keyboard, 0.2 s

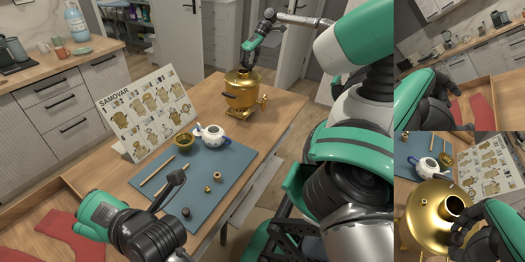R 227 458 996, 2 100 -1, -89 1 -46, 19, tips 14 29 124, 25 63 126, 6 63 125, -10 40 61, -21 40 56. L -218 419 241, -34 86 37, 83 46 -31, 32, tips 16 -14 124, 15 -79 126, 6 -44 74, -10 -40 66, -21 -39 60. Base. Camera 699, -4 65 76, 100 6 0

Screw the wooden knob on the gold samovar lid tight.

R> e22 x15 ring 0 0 -1 little 0 0 -1
